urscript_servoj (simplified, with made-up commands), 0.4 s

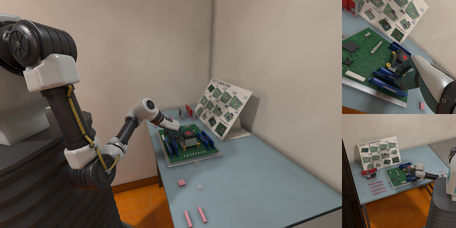R joints -11 11 115 -26 -84 64, 346 -375 80, 5 -6 -100, 48 -87 7, 2, tips 14 37 124, 23 54 125, 6 55 125, -10 43 56, -22 42 51. Torso joints 424. Base. Camera -281 -579 510, 87 29 -41, 30 -95 -6
servoj([-0.1968, 0.1994, 2.0038, -0.4463, -1.4646, 1.1126])
rq_move(250)
set_thumb([0.014, 0.037, 0.124])
set_index([0.023, 0.054, 0.125])
set_middle([0.006, 0.055, 0.125])
set_ring([-0.010, 0.043, 0.056])
set_little([-0.022, 0.042, 0.051])
set_torso([0.424])
set_base([0.000, 0.000, 0.0000])

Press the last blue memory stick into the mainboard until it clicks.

servoj([-0.1742, 0.1680, 1.9670, -0.4879, -1.4788, 1.0961])
rq_move(255)
set_thumb([0.018, 0.054, 0.118])
set_index([0.022, 0.045, 0.122])
set_middle([0.006, 0.048, 0.122])
set_base([0.000, 0.000, -0.0001])
